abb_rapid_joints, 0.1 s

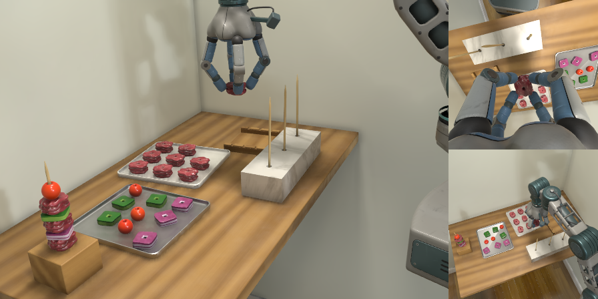R joints 39 -70 32 58 -2 90 -19, 581 129 223, 0 0 -100, 62 78 0, 39, tips 0 -28 158, 28 0 157, 0 30 157, -28 0 157. Torso joints 511. Base. Camera -133 828 507, 68 -62 -40, -69 -72 -5
MoveAbsJ [39.1,-69.5,31.8,58.2,-2.2,89.7,-19.0], vmax, fine, tool0;
g_MoveTo 39.1;
Set_thumb [0.0,-28.2,157.7];
Set_index [28.3,0.0,157.3];
Set_middle [0.0,29.9,157.4];
Set_ring [-27.5,0.0,157.4];
Set_torso [510.8];
Set_base [0.0,0.0,0.0];

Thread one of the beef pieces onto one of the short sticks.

MoveAbsJ [38.8,-72.8,25.9,60.6,-0.1,93.7,-15.1], vmax, fine, tool0;
g_MoveTo 24.2;
Set_thumb [0.0,-23.3,156.2];
Set_index [22.4,0.0,155.1];
Set_middle [0.0,22.9,155.1];
Set_ring [-21.5,0.0,155.1];
Set_base [-0.1,0.0,0.0];
